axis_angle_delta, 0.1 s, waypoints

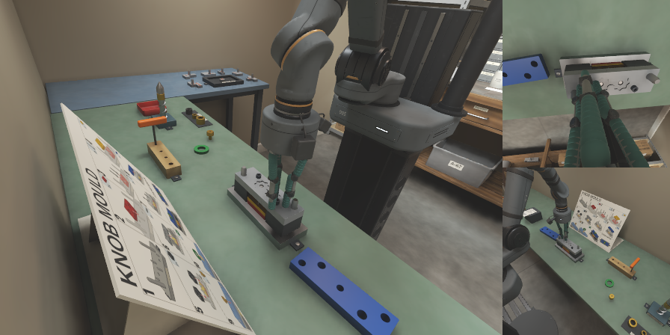R 517 110 907, -1 0 -100, 64 -77 -1, 20. Base. Camera 833 408 1266, -52 -66 -55, -81 58 7

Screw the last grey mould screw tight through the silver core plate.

position: 0.1 0.0 0.0; rotation: 0.01 0.00 1.00 50.2; gripper: 2.1
base: 0.0 0.0 0.0
